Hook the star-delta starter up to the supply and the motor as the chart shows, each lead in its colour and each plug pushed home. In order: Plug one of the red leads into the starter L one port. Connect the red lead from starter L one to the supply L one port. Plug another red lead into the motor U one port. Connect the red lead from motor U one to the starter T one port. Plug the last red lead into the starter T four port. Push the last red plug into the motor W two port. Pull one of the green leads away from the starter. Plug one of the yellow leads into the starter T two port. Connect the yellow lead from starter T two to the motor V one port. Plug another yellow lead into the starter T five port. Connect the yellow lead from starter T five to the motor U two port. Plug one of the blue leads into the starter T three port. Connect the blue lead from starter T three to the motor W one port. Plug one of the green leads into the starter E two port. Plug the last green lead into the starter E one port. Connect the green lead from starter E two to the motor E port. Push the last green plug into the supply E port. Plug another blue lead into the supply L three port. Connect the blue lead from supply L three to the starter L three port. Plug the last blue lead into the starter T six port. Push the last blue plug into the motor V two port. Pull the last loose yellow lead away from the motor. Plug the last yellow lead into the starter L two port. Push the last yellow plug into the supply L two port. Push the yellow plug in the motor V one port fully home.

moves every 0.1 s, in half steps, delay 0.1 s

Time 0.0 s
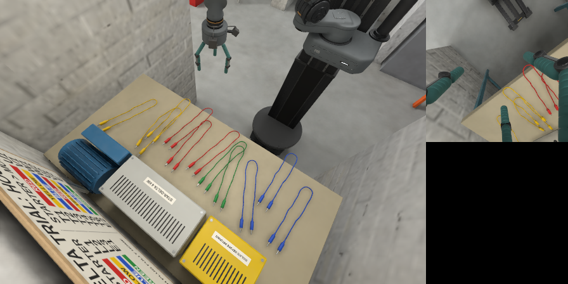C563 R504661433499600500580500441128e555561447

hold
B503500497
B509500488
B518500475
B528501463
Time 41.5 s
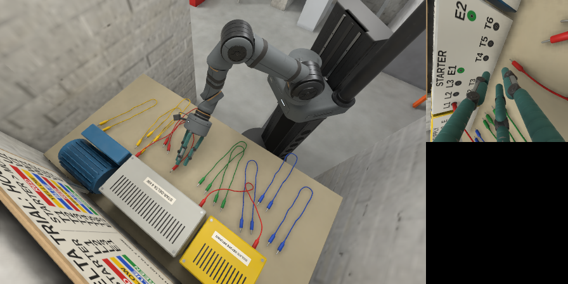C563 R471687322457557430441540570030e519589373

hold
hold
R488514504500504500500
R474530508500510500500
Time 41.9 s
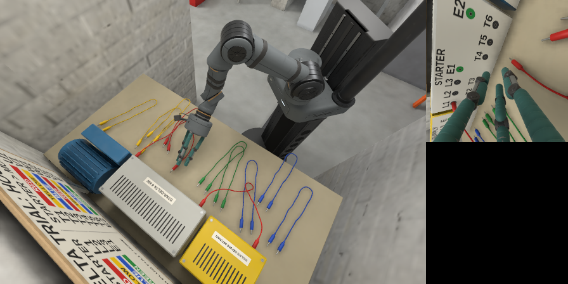C563 R471687322457557430441540570030e519588373

R468546506501512498500
R472552503500510500500
R481546500500506500500
R491536497500504500494
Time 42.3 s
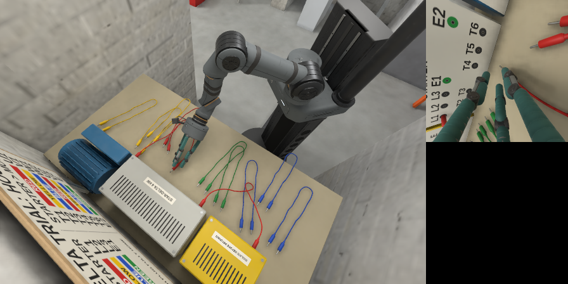C563 R465696323452557433446541573030e515597372

R497520497502502501500
R501510496
R502508494501500498476
hold
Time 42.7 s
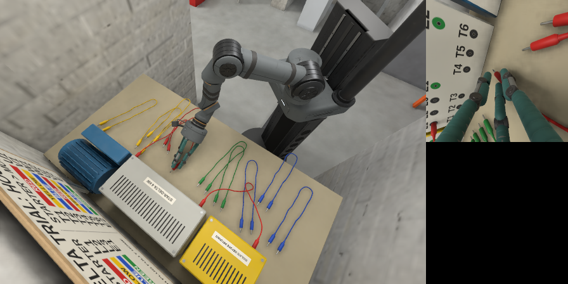C563 R464700323451557434447540574024e514601371

R501506496
hold
hold
hold
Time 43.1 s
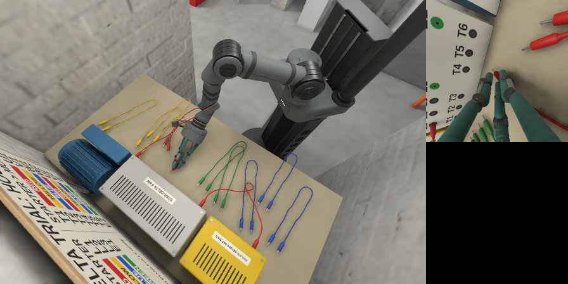C563 R464701323451557434447540575016e514602371

hold
hold
R503498499
R504486501
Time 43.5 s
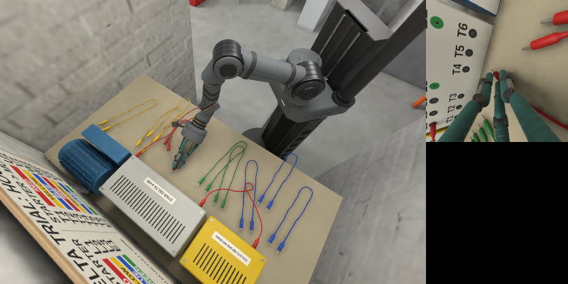C563 R464701323451557434447540574016e514602371

R504470506
R508458509
R508458509
R506466506
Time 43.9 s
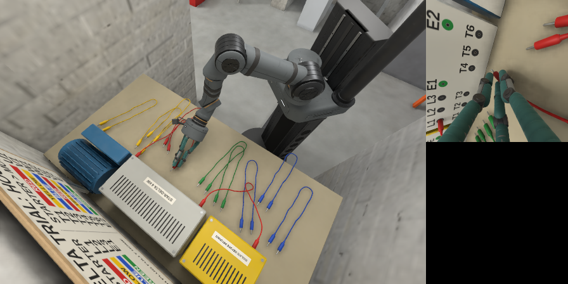C563 R465694324451557434447541575015e517594372

R503478503
hold
hold
hold
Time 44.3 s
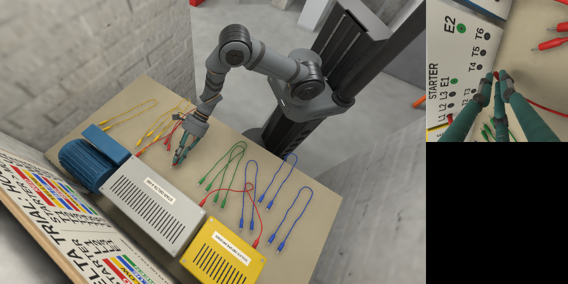C563 R466690325451557434447541574015e518591373

hold
R504482499499500502500
R510460497
R516436495497498501500
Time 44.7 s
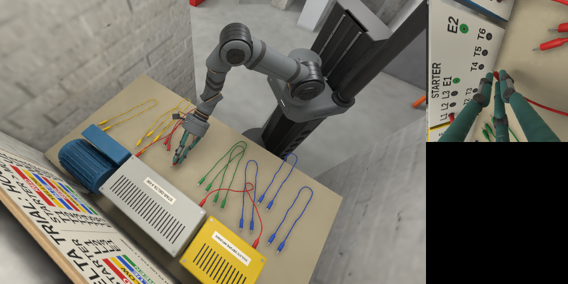C563 R466687325451557434447541574015e519590373

R521418494495498502500
R523404493495498502500
R527398490495496502500
R533398484495496502500
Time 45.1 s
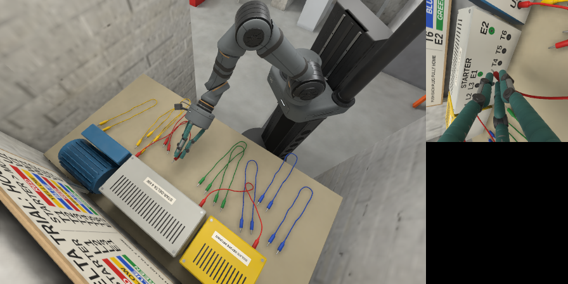C563 R471669324450554432446541573015e528576372

R541406478495496502500
R560434461
R576464445501496498500
R583494437505498498500
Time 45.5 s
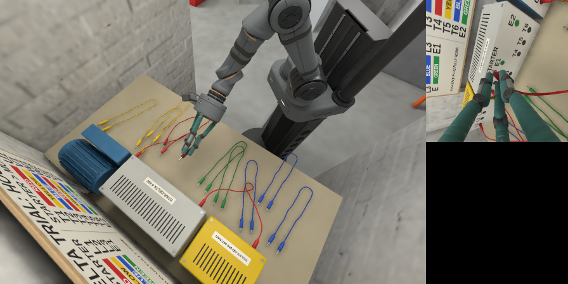C563 R485651316452553430444542571015e549560368

R582522439505498498500e563502458
R571546448506498496500e537520460
R555560462506498496500
R532566475
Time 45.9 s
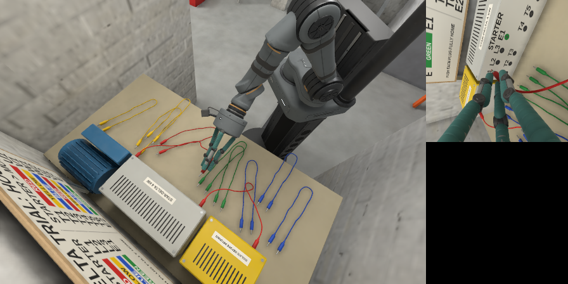C563 R500659304454557432444541572015e557563360

R516568484
R505566491
R500566494500498500500
R498566495
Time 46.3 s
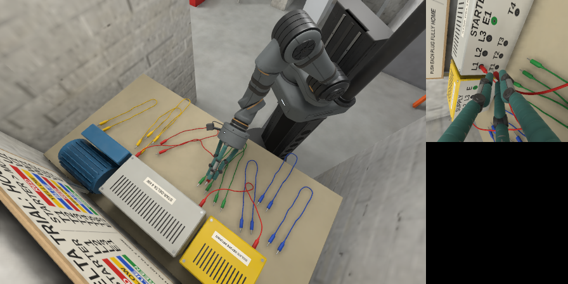C563 R502672302455557431443541572015e551572356

R496564492
R496552480
R498536470
R498524463
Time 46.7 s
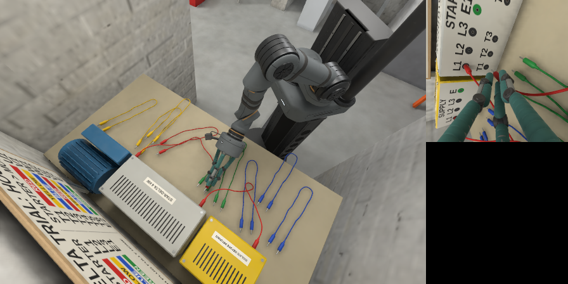C563 R501685298455557431443541571015e543584352

R496516461
R495512460
R494512462
R493510466
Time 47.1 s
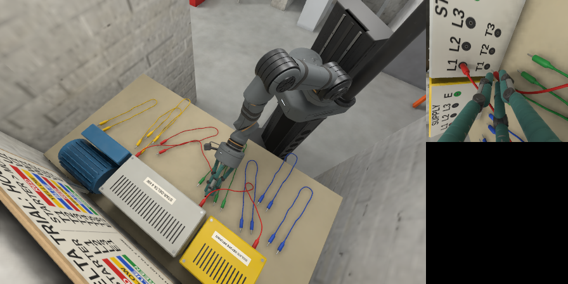C563 R500689289455557431443541571015e544589344

R493506472
R494502485
R499500496
hold
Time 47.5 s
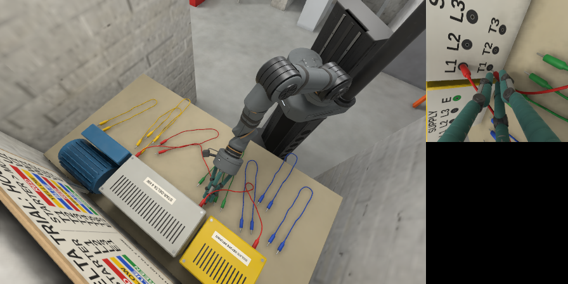C563 R499690285455557431443541571015e545591341

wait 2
R495500496
R491502490
R491502489
R492500491
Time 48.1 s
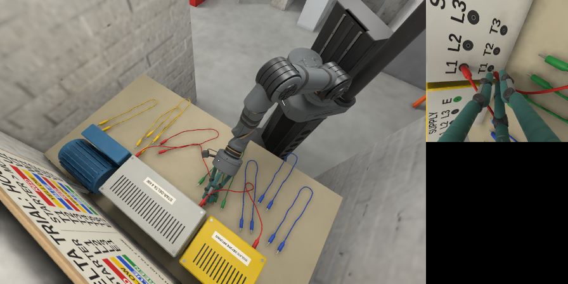C563 R498690284455557431443541571015e544591341

R492500491
R494500492
hold
R497500497
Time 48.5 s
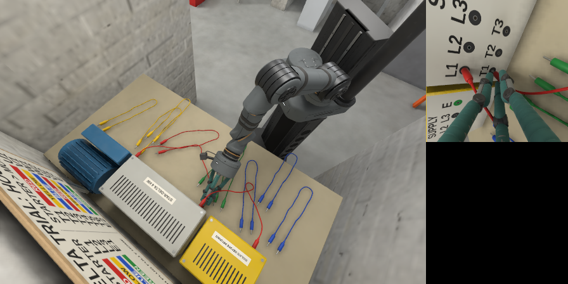C563 R497690282455557431443541571015e544591339

hold
hold
R496500494497500501500
R493500489496500505500
R492500487494500506500
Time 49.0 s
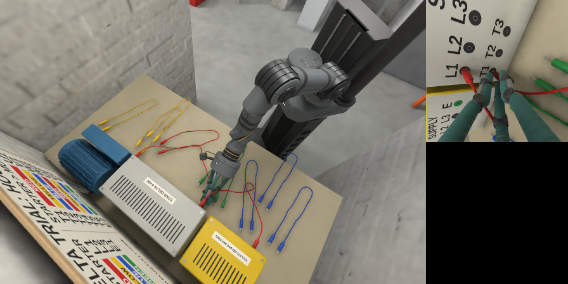C563 R496690281454556430442541571015e544592339

R492498487494500504500
R489498483
R484496478497500503500
R486496478
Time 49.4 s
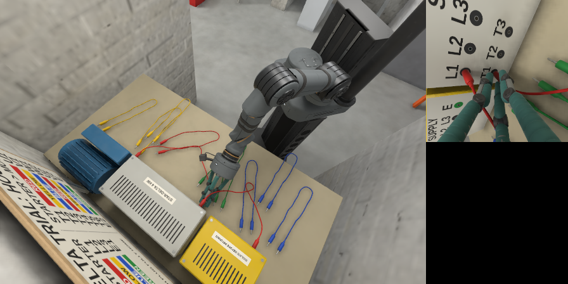C563 R495690280454554430442542570015e543594338

R491498484
R496498494
R502498501
R501498503
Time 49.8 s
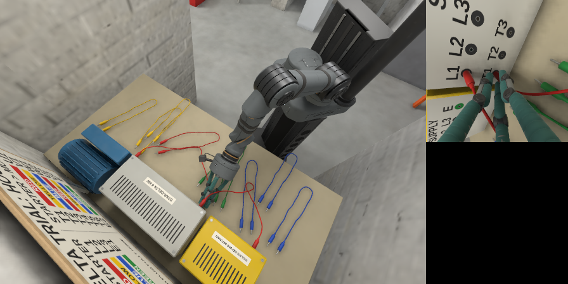C563 R495690280453553429442542570015e543594338

hold
hold
R502498501500498500514
R502498501500500500508
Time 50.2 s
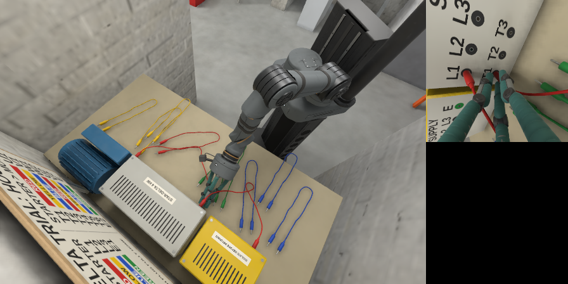C563 R495690280453553429442542569015e543595339

hold
hold
R500500500
hold
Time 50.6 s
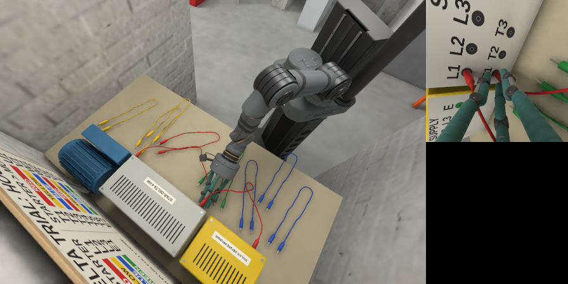C563 R495690280453552429442542570023e543594339

R506496508
R514492520
R525490532
R533488541
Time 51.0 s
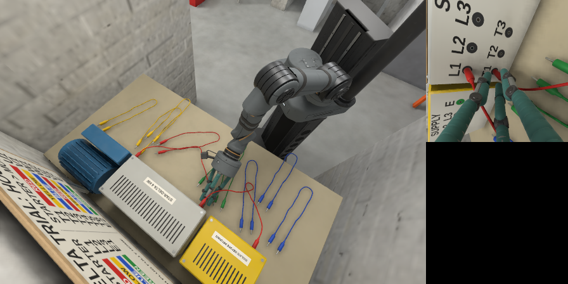C563 R497689283453552429442542570023e544593340

R536484548
R540482556
R545482562
R546480564
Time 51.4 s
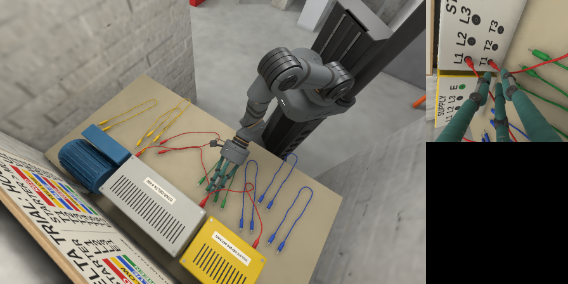C563 R507685296453553429442542570023e546587349

R534466556500502500500
R510442544500508500500
R488424534501512498500e558422528
R468414527501518498500e579422523
